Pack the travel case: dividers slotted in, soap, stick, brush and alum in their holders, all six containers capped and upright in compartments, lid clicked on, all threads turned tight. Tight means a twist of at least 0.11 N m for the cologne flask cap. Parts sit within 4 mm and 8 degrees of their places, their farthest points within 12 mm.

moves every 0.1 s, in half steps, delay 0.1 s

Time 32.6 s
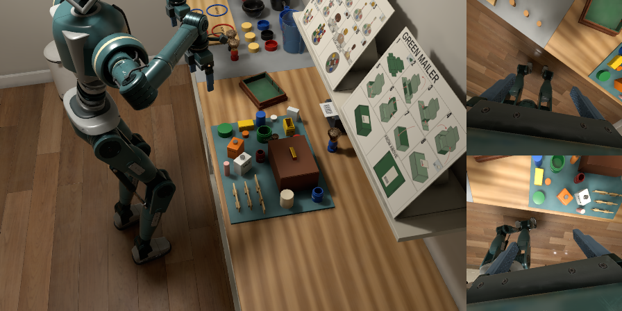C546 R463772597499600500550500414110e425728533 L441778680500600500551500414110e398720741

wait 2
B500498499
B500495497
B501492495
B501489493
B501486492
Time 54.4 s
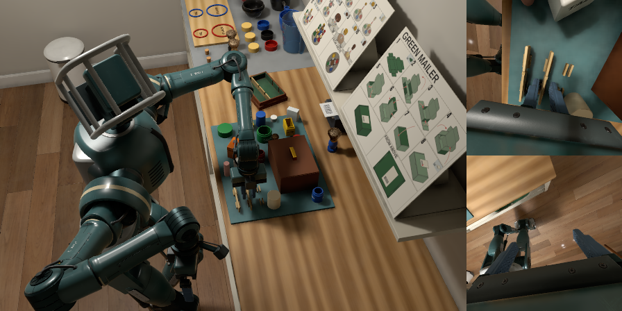C546 R462782418499600500494500400110e395738385 L500840527500600500599500515022e491758596

hold
hold
L500500500
hold
hold
L500500500500500500479
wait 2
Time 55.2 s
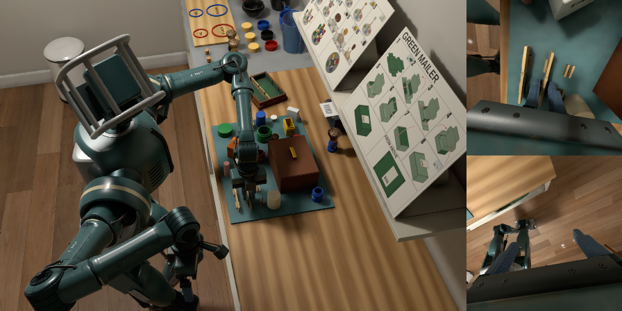C546 R462782418499600500494500400110e395738385 L500841527501600500599499515013e491759596

hold
hold
hold
L500490500
L500474500
L502446508500498500500
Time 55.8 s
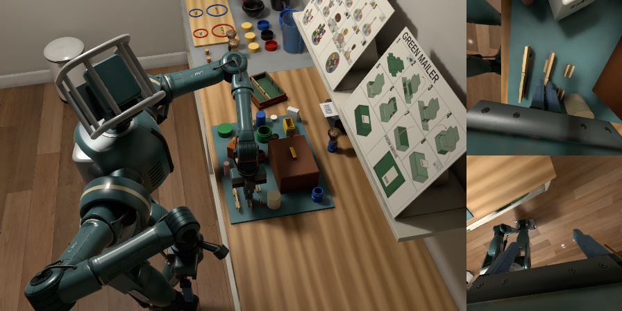C546 R462782418499600500494500400110e395738385 L500840527500600500599500515004e491759597

L504418521500492500500
L506410548500482500500e468450555
L508422577500472500500e454456573
L511442599500464500500e441470588
L514462611500460500500
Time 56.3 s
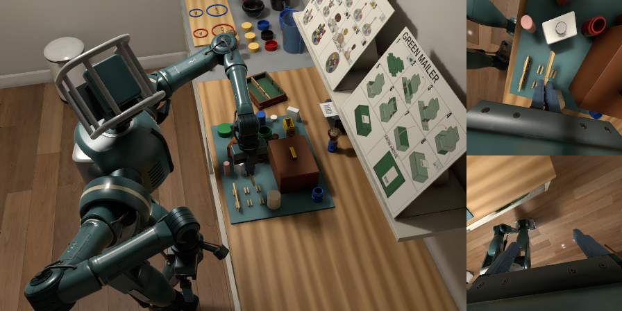C546 R462782418499600501494500400110e395738385 L502820539501600499595499530004e484748608

L515478615501458502500
L513488616501456502500
L516492617500456500500
L516496617502456499500
L516498617502456499500e428518554
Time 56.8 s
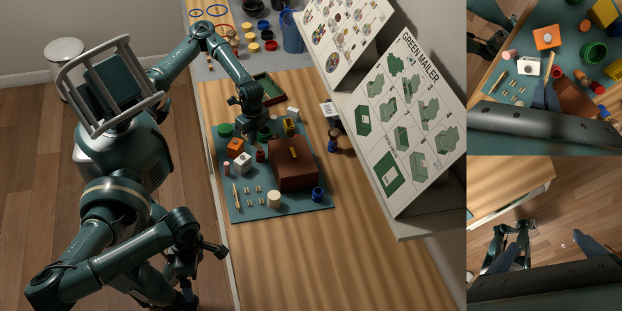C546 R462782418499600501494501400110e395738385 L505815570501600499576500564004e465750630

L516500617501458502500e431516545
L514500618501458502500e436520537
L514502618502456499500e441520530
L515504615502456499500
L515504615500456500500
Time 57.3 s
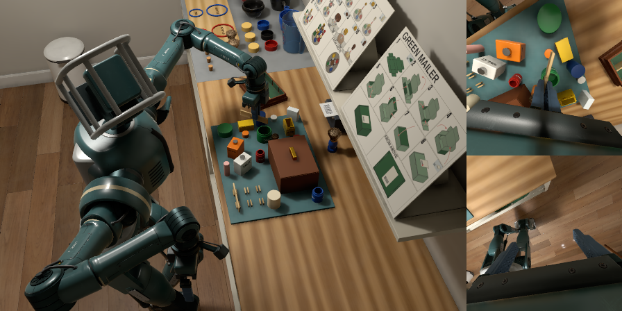C546 R462782418499600501494500400110e395738385 L508815598501600499549500587004e447755642

L516506617500458500500
L516508617500458500500
L516512617502456499500
L516514617502456499500
L516518617502458499500
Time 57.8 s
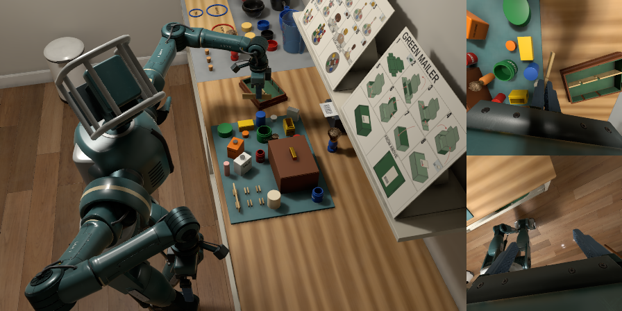C546 R462782418499600500494500400110e395739385 L512817628501600499511501599004e439760645

L516520614500458500500e512496497
L515526613501458502500e524492493
L515532613503458501500
L514538602502462499500
L514538583502470499500
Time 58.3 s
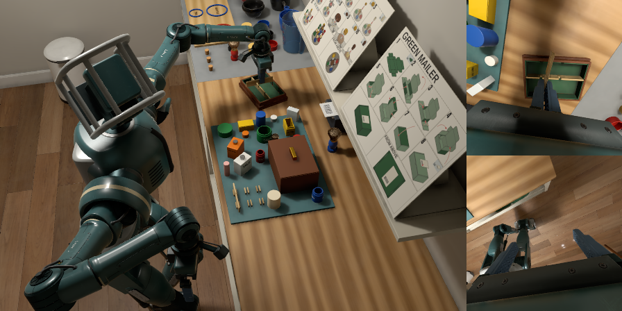C546 R462782418499600500494500400110e395738385 L516824662500600500469500595004e442760644

L511536556502480499500
L507532531502488499500
L502522511
L501510502
hold
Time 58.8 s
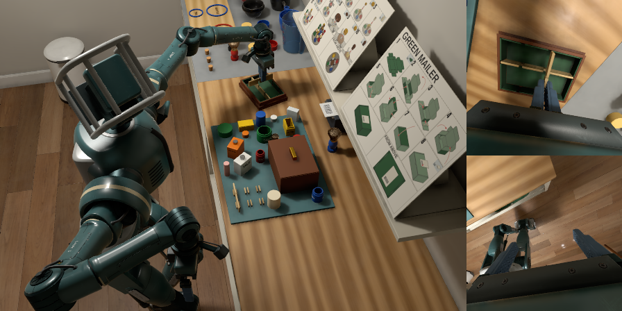C546 R462782418499600500494500400110e395738385 L517832672501600500456500590004e450762641

L502500499
hold
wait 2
L499502498
L501506497
L501510497
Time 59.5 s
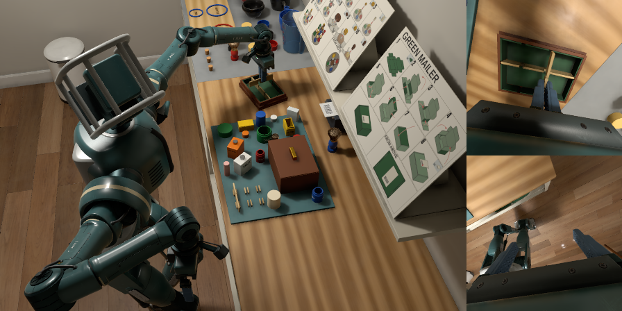C546 R462782418499600500494500400110e395738385 L517832672501600500456500590004e450762641

L502512499
L502512499
L500512500
L500512500
L498512501
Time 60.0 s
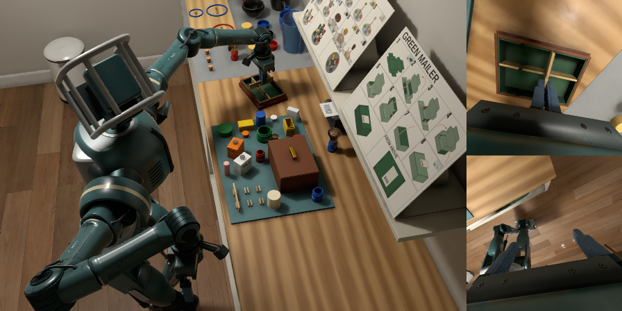C546 R462782418499600500494500400110e395738385 L518835672501600500457500590004e451763641

L500514500
L500516500
L500516500
L500516500
L500516500
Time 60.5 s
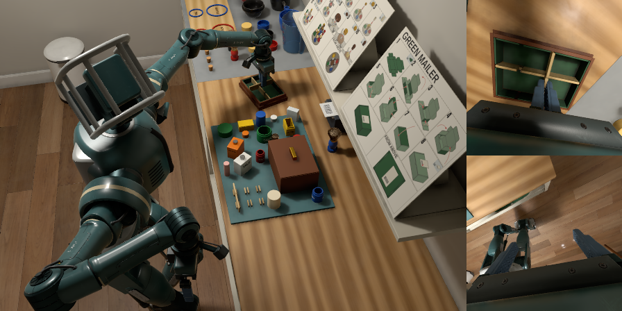C546 R462782418499600500494500400110e395738385 L518838672501600500456500590004e451764641

L500516500
L500516500
L500516500
L500514500
hold
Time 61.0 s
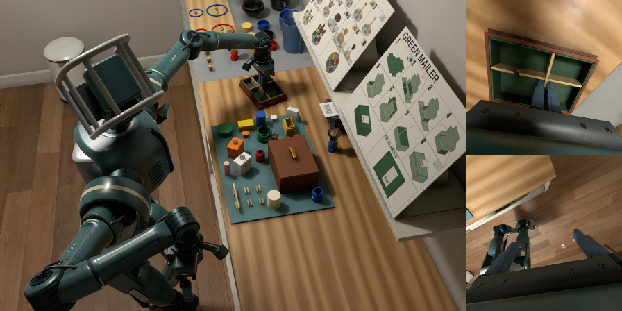C546 R462782418499600501494500400110e395738385 L518841672501600500456500590004e452765640

hold
L501502502
hold
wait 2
L500500500
hold
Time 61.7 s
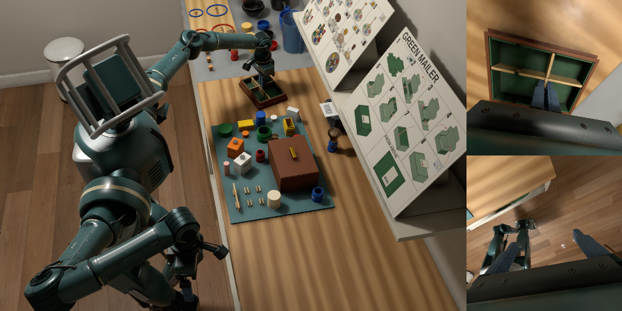C546 R462782418499600501494500400110e395738385 L518841672501600500457500590004e452765640

hold
hold
L500500500500500500517
hold
hold
hold
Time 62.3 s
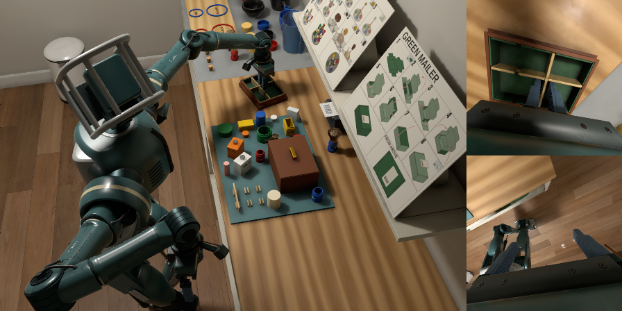C546 R462782418499600500494500400110e395738385 L518841672501600500457500590021e452765640

hold
L500488500
L500472500
L498450497
L498434492500502500500
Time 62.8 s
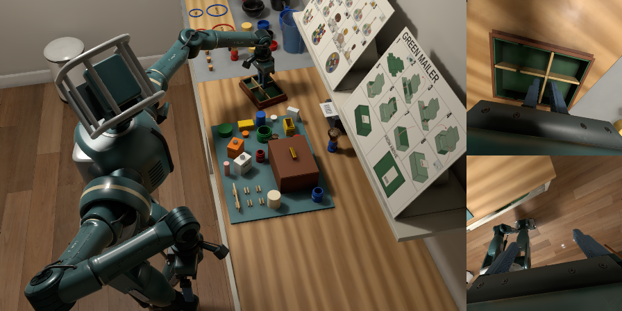C546 R462782418499600500494500400110e395738385 L518838672501600500457500590021e451764641

L493434469500512500500
L490450438500524500500
L483466412500532500500
L479476398498536501500
L479482390498540501500
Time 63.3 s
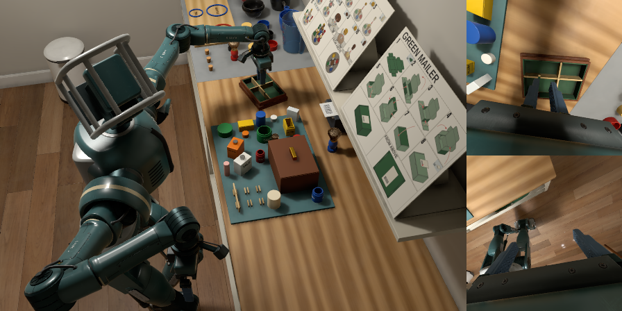C546 R462782418499600500494500400110e395738385 L515824657501600501473500596021e442761645

L480488388500542500500
L477492387500542500500
L477494387498542501500
L476496385499540503500
L478498384499540503500e515486493
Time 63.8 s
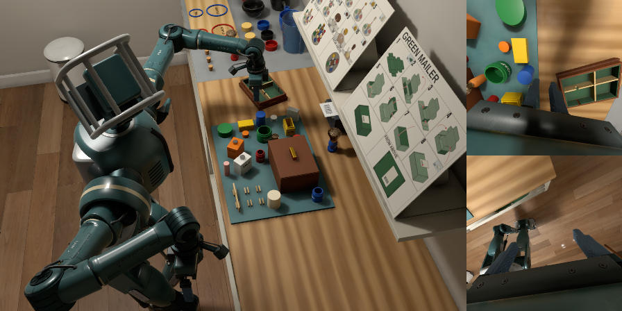C546 R462782418499600500494500400110e395738385 L510821631502600500507499600021e436762646

L479500386498542501500
L478500389498542501500
L477502387498542501500
L477502387498540501500
L477502387500540500500
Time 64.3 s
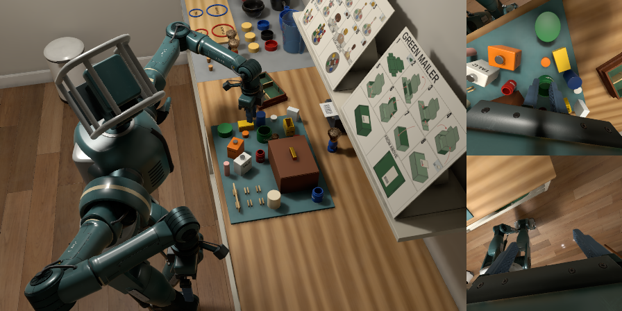C546 R462782418499600500494500400110e395738385 L504820601501600500543499590021e443759644

L480502388500540500500
L478504389500542500500e570476461
L478504389498542501500e574472452
L478506389498540501500
L478508389500540500500
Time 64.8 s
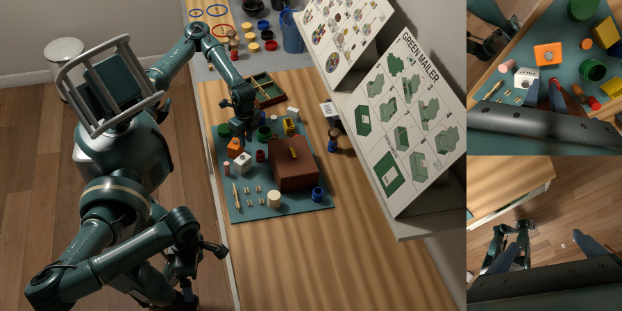C546 R462782418499600500494500400110e395738385 L499821572501600501573499568021e460753635

L478512389500540500500
L478514389498540501500
L481518392498540501500
L480522395500540500500e565500404
L483528407500534500500e553504411
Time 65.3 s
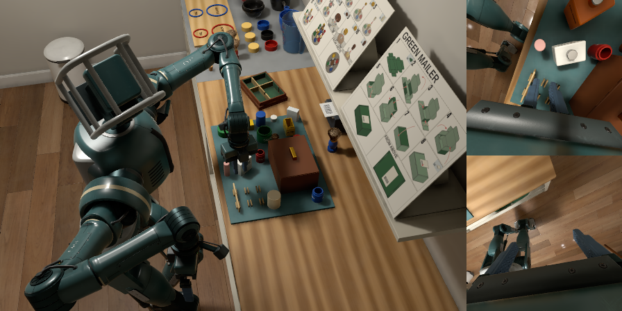C546 R462782418499600500494500400110e395738385 L493824543501600501593499537021e481752614

L487534426499526498500
L491534451497518499500
L494528475
L499516491500504500500
L499506498
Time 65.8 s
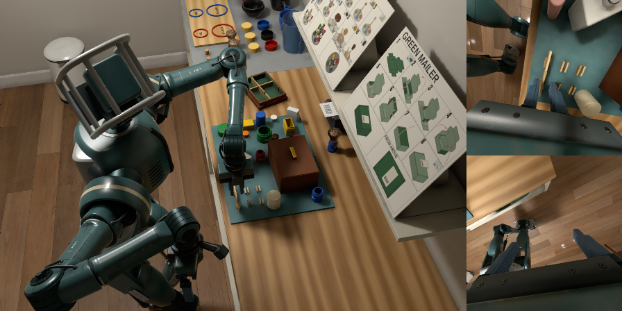C546 R462782418499600500494500400110e395738385 L490833525501600500599499516021e490755597

L500500500500500500500
hold
hold
L499508503
L499518503
L498530501
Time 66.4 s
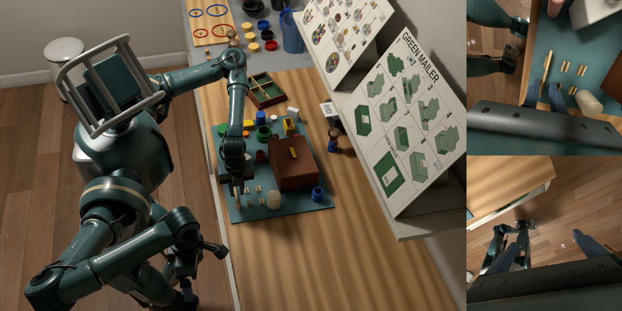C546 R462782418499600500494500400110e395738385 L490833525501600500599499516021e490756597

L500534500
L500528500
L500518500
hold
hold
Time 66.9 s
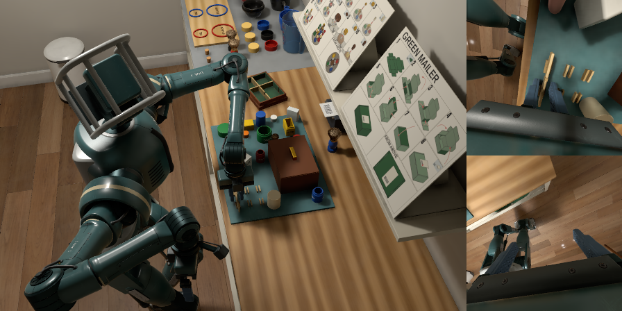C546 R462782418499600500494500400110e395738385 L490840526501600500599499516021e491760596

L500500500
hold
hold
L500500500500500500479
hold
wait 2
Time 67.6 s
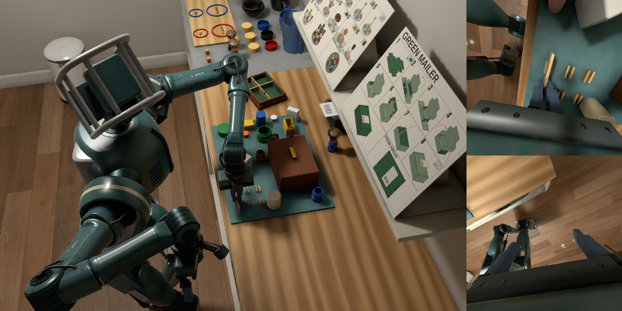C546 R462782418499600500494500400110e395738385 L490841526501600500599499516005e491760596

hold
hold
L500492500
L500474500
L502452508500496500500
L505430520500492500500
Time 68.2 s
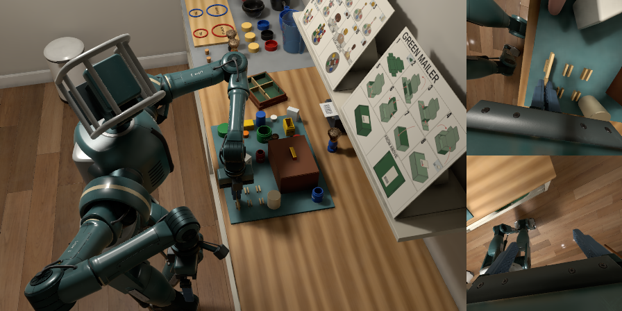C546 R462782418499600500494500400110e395738385 L490837526501600500599499516004e491759596

L511422545500482500500e470452551
L519430573500472500500
L523448594500464500500
L526464604500460500500
L527476608501456502500
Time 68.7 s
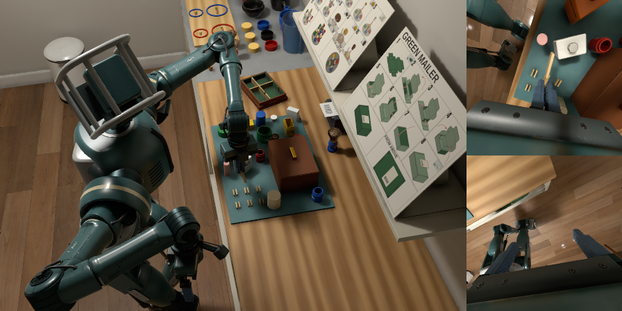C546 R462782418499600501494500400110e395738385 L494820543501600500592499538004e482749612

L527484608501456502500
L527490608500456500500e426510571
L528492610502456499500e427508561
L528494610502456499500e431514552
L528496610500458500500e436518542
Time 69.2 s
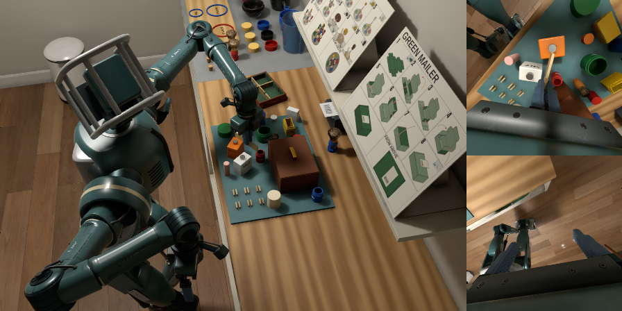C546 R462782418499600501494500400110e395738385 L500817569501600500573500569004e463752633

L528498610500458500500
L528500610500456500500
L528500610503456501500
L528502610503456501500
L529504609502456499500
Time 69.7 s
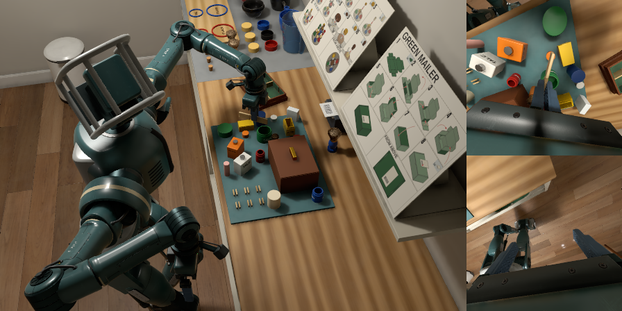C546 R462782418499600501494500400110e395738385 L508817600500600500537500593004e447757642

L528506610500458500500
L528508610500458500500
L528510610502456499500
L528514607502456499500e503494498
L528516607502458499500e510494496
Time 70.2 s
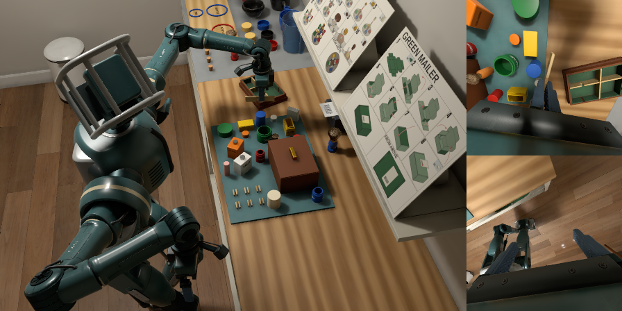C546 R462782418499600500494500400110e395738385 L515819629500600500498500600004e442760644

L528520607502458499500
L526530604500458500500
L524536593500464500500
L522542573502472499500
L515540547502480499500
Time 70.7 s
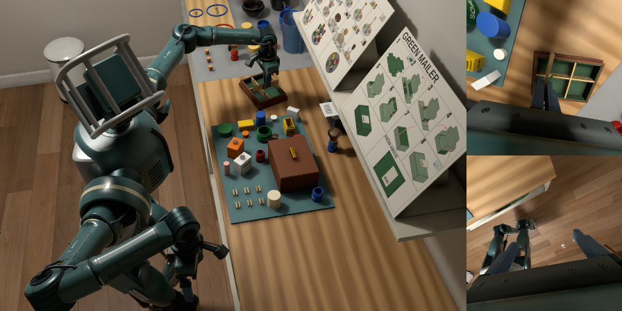C546 R462782418499600500494500400110e395738385 L521825654500600499465501594004e448760642

L507534524502490499500
L502522508
L502510499
hold
hold
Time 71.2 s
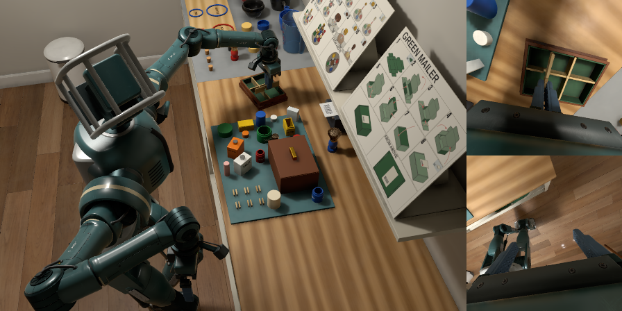C546 R462782418499600500494500400110e395738385 L523832661500600500456500590004e452762640

L500500500
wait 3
L499506498
L499510498
L500512500
L500512500
L500512500
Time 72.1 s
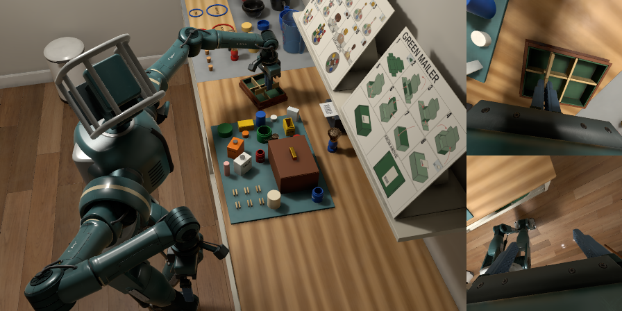C546 R462782418499600500494500400110e395738385 L523834660500600500456500590004e452763640

L500512500
L500512500
L498516501
L498516501
L498516501
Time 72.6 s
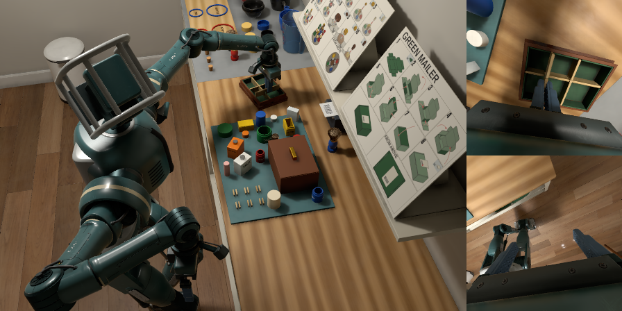C546 R462782418499600500494500400110e395738385 L523836660500600500457500590004e453763640

L498516501
L498516501
L498516501
L498516501
L498516501
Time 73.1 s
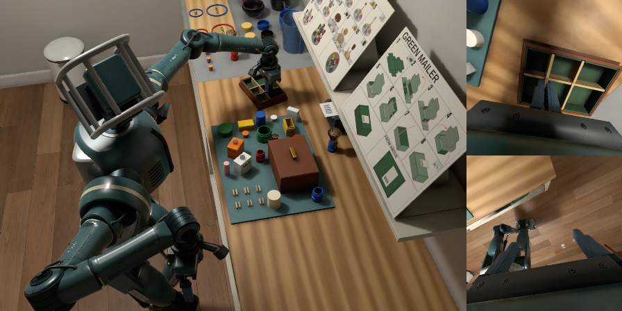C546 R462782418499600500494500400110e395738385 L523839660500600500456500590004e453764640

L498516501
hold
hold
hold
L501502502500500500500
hold
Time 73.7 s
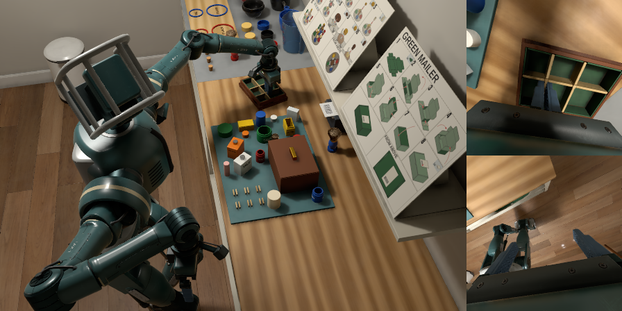C546 R462782418499600501494500400110e395738385 L523841660501600501456500590004e454765640

hold
hold
L500500500
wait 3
L500500500500500500512
hold
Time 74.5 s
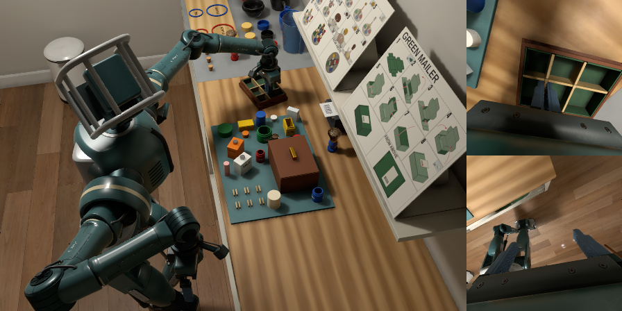C546 R462782418499600500494500400110e395738385 L523841660501600501456500590004e453765640

hold
hold
hold
L500486500
L498468501499500503500
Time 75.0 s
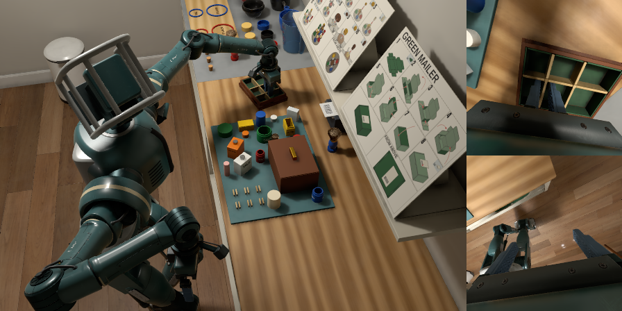C546 R462782418499600500494500400110e395738385 L523841660501600501456500590016e453765640

L501452497499510503500
L505444490499522503500
L511450477499546503500
L518464465499568506500
L523476460500580507500
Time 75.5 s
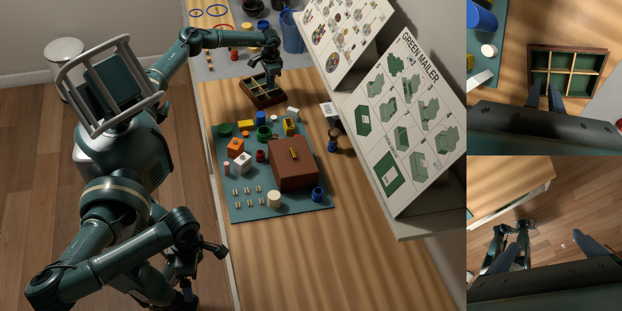C546 R462782418499600500494500400110e395738385 L524829657499600500479500598016e453762640

L524482459501584509500
L521488459501584509500
L521492459502586508500
L523494460504586507500e524488483
L525494461503586505500
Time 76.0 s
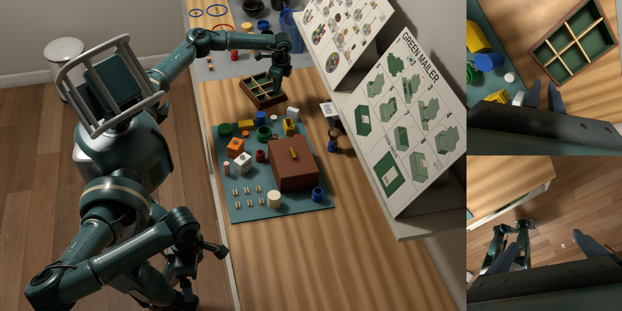C546 R462782418499600500494500400110e395738385 L530825647493600504545500589016e460760636

L525496461505586504500
L524498459507586503500
L525500461507586503500
L527500460507586503500
L527502460508584502500
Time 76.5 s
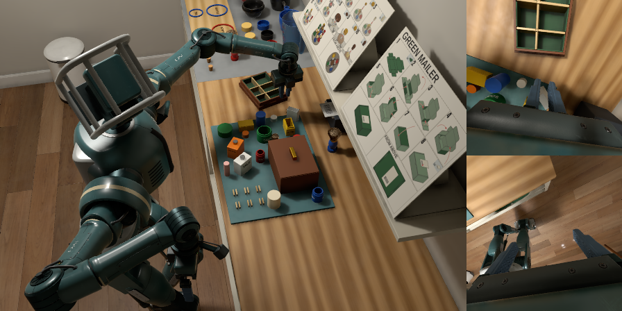C546 R462782418499600500494500400110e395738385 L536824637496599514595500531016e465758632

L527502460507584500500
L525504464506576499500e507494496
L522506470506564499500
L515508479503544498500
L508510486502526499500
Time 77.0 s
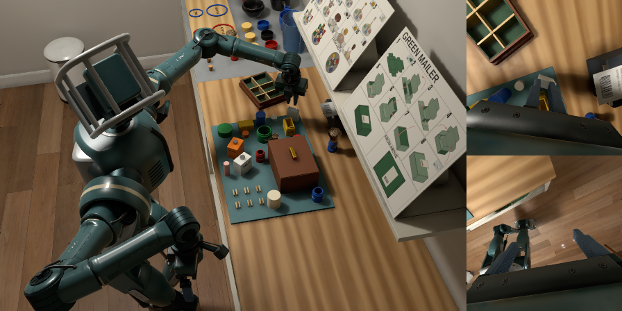C546 R462782418499600500494500400110e395738385 L544825627508598520591501458016e467758631

L503506493500514500500
hold
hold
hold
L501500502
hold
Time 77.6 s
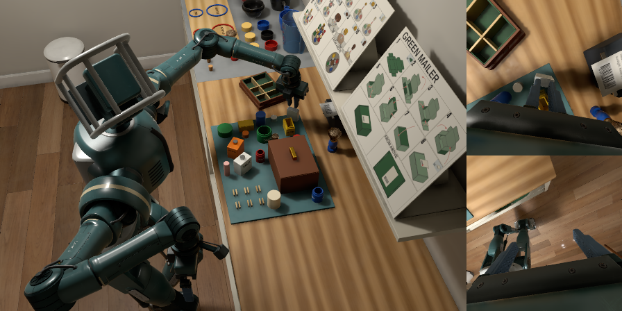C546 R462782418499600500494500400110e395738385 L544826625510598519586501450016e467758631

hold
hold
L500500500500500500540
L500500500500500500540
L500500500500500500538
hold
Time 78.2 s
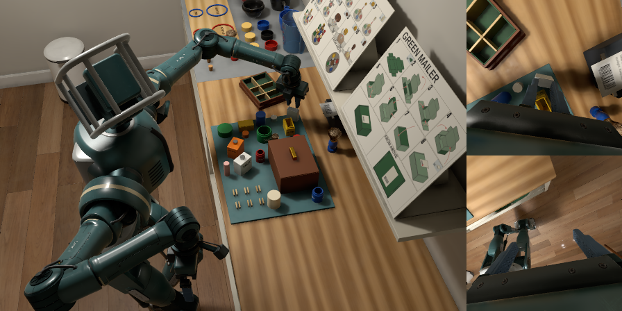C546 R462782418499600500494500400110e395738385 L544826625510598519587501450029e467758631

hold
hold
hold
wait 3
L500502500
L501508497
